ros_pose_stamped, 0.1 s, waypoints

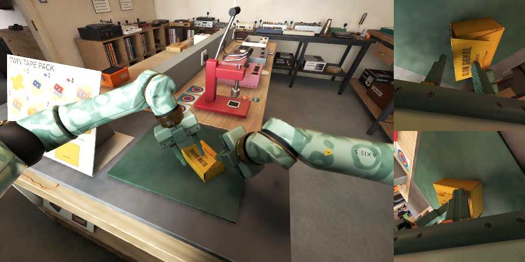R 531 12 65, 48 45 -76, -49 -58 -65, 0. L 520 93 61, -7 -41 -91, 49 -81 33, 46. Base. Camera 193 16 424, 76 15 -63, 19 -98 0
right_pose: {position: {x: 0.5306, y: 0.0118, z: 0.0646}, orientation: {x: -0.876, y: 0.335, z: -0.152, w: 0.313}}
right_gripper: {position: 0.0000}
left_pose: {position: {x: 0.5204, y: 0.0934, z: 0.0614}, orientation: {x: 0.947, y: 0.240, z: -0.086, w: 0.194}}
left_gripper: {position: 0.0463}
base: {forward: 0.0000, left: 0.0000, turn_left: 0.000}

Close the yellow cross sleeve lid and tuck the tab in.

right_pose: {position: {x: 0.5324, y: 0.0114, z: 0.0584}, orientation: {x: -0.877, y: 0.339, z: -0.146, w: 0.307}}
right_gripper: {position: 0.0002}
left_pose: {position: {x: 0.5208, y: 0.0944, z: 0.0602}, orientation: {x: 0.947, y: 0.240, z: -0.086, w: 0.194}}
left_gripper: {position: 0.0462}
base: {forward: -0.0002, left: 0.0000, turn_left: 0.000}
